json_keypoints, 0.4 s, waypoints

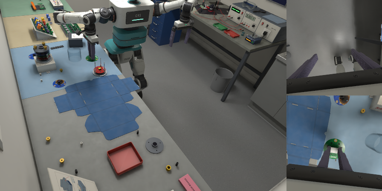R 317 -438 151, 1 0 -100, -100 -9 -1, 27. L 489 155 235, 0 0 -100, 0 -100 0, 128. Base. Camera 1490 -823 948, -59 44 -68, 50 86 11
{"right": {"points": [316.1, -438.3, 270.7, 340.0, -436.0, 150.8, 293.4, -440.2, 150.6]}, "left": {"points": [489.2, 155.3, 355.3, 489.6, 81.2, 235.4, 489.4, 229.2, 235.3]}, "base": [0.0, 0.0, 0.000]}

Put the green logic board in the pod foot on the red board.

{"right": {"points": [317.3, -438.4, 270.3, 327.6, -437.3, 150.3, 307.4, -439.1, 150.3]}, "left": {"points": [490.6, 155.3, 354.6, 490.7, 81.3, 234.6, 490.5, 229.3, 234.5]}, "base": [-20.7, 0.0, 0.000]}
